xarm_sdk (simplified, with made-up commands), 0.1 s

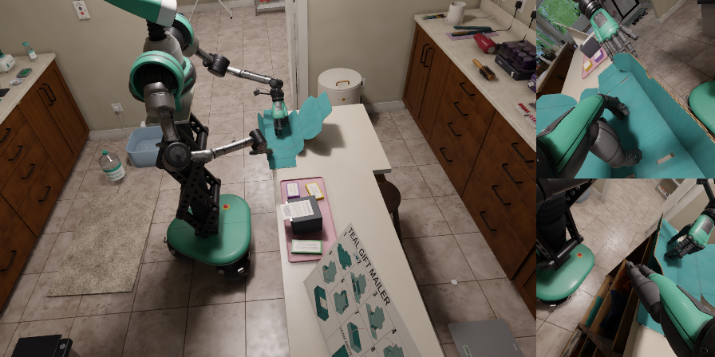R 347 -233 898, -1 -18 -98, 6 98 -18, 30, tips 56 104 74, 26 143 97, 4 153 102, -18 142 101, -39 121 88. L 447 45 897, 1 -1 -100, -1 100 -1, 63, tips 16 -6 124, 24 -85 125, 6 -84 125, -10 -41 65, -21 -40 58. Base. Camera 409 -1493 2007, -2 73 -68, 100 -5 -8
right.set_servo_cartesian([346.8, -232.7, 897.5, -169.5, 0.3, 176.3])
right.set_gripper_position(263)
right.move_thumb(55.6, 103.6, 74.5)
right.move_index(26.4, 143.2, 97.0)
right.move_middle(4.5, 153.2, 102.0)
right.move_ring(-17.5, 142.3, 101.0)
right.move_little(-38.9, 120.6, 88.4)
left.set_servo_cartesian([446.9, 45.3, 896.8, -179.6, 0.5, -179.5])
left.set_gripper_position(558)
left.move_thumb(16.2, -6.5, 123.9)
left.move_index(23.9, -85.2, 125.3)
left.move_middle(6.3, -83.8, 124.9)
left.move_ring(-9.6, -40.6, 64.6)
left.move_little(-20.8, -39.6, 58.4)
base.move(0.0, 0.0, 0.0)

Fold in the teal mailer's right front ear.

right.set_servo_cartesian([375.1, -229.0, 900.8, -168.3, 0.3, 175.9])
right.set_gripper_position(265)
right.move_index(26.4, 143.3, 96.9)
right.move_ring(-17.4, 145.2, 97.1)
right.move_little(-40.8, 123.7, 84.2)
left.set_servo_cartesian([445.0, 47.8, 883.5, -180.0, 0.1, -179.7])
left.set_gripper_position(536)
left.move_thumb(14.6, -9.3, 124.2)
left.move_index(24.1, -85.4, 125.6)
left.move_middle(6.5, -84.8, 125.4)
left.move_ring(-9.6, -40.6, 64.7)
left.move_little(-20.5, -39.7, 58.5)
base.move(0.1, 0.2, 0.0)
